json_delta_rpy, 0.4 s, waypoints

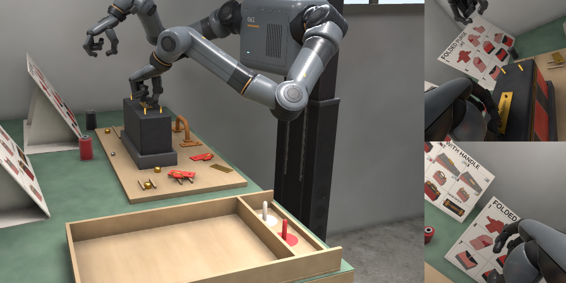R 579 -293 286, 0 0 -100, 97 -25 0, 15, tips 17 25 107, 26 69 109, 6 44 75, -13 40 67. L 562 -25 177, 1 -1 -100, -44 90 -2, 0, tips 17 -40 106, 24 -49 107, 6 -44 65, -13 -42 58. Base. Camera 1210 1171 519, -57 -76 -32, -80 59 1

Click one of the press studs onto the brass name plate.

{"right": {"position": {"x": 2.6, "y": -0.3, "z": -1.4}, "rotation": {"roll": 0.0, "pitch": 0.2, "yaw": 0.0}, "thumb": {"thumb_x": -0.1, "thumb_y": -0.1, "thumb_z": 0.0}, "index": {"index_x": 0.0, "index_y": 0.1, "index_z": 0.0}, "middle": {"middle_x": 0.0, "middle_y": 0.0, "middle_z": -0.5}, "ring": {"ring_x": -0.1, "ring_y": 0.1, "ring_z": -0.3}}, "left": {"position": {"x": 1.2, "y": 0.7, "z": -14.2}, "rotation": {"roll": 0.4, "pitch": 0.6, "yaw": 0.0}, "thumb": {"thumb_x": 1.7, "thumb_y": -8.0, "thumb_z": -3.2}, "index": {"index_x": -0.9, "index_y": 7.6, "index_z": -4.1}, "middle": {"middle_x": 0.0, "middle_y": -1.0, "middle_z": -1.5}, "ring": {"ring_x": 0.1, "ring_y": -0.4, "ring_z": -0.9}}}
